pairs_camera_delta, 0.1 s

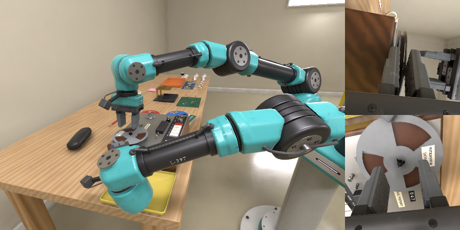R -155 29 599, -4 94 33, -97 -11 21, 40. L -176 107 552, -43 -36 83, -2 -91 -40, 11. Camera 413, -2 -91 -41

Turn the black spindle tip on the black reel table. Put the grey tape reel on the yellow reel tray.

R: position x=+0 y=+0 z=+0 grip=+40 | L: position x=+0 y=-1 z=+0 rotation rx=+0.0 ry=-0.1 rz=+0.0 grip=-11
